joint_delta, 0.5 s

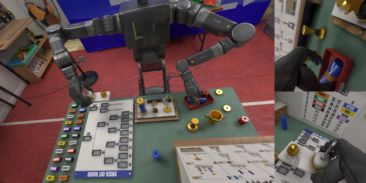R joints 124 80 -121 114 87 -50 41, 449 -325 1114, 0 30 -95, 100 0 0, 50, tips 15 14 125, 21 79 125, 4 79 125, -12 79 122, -28 78 109. L joints 73 51 -109 127 18 -93 71, 390 261 918, 6 53 -84, -99 12 0, 53, tips 18 -12 125, 24 -75 126, 6 -84 127, -10 -40 66, -21 -39 60. Torso joints 382. Base. Camera 828 28 1641, -59 -15 -80, -1 98 -18

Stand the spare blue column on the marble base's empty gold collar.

R502500502500502497499485t502543486i499477495m501488497r500494499l500497500 L516508516519521486486478t498488498i499503499m500510498r500500500l500500499 B500500500
